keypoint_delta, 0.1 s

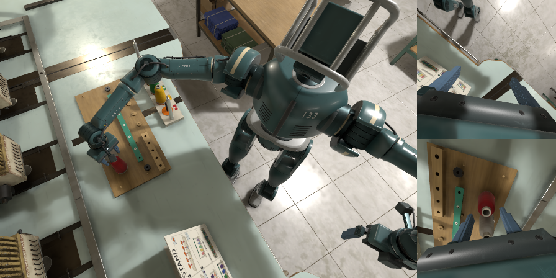R -383 924 383, 0 100 0, -53 0 -85, 57. L 447 683 26, 0 100 0, 85 0 -53, 110. Base. Camera 1068, 2 89 46, 100 -3 0

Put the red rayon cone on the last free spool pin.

R501520499498500502498500502 L500500500 B500500500
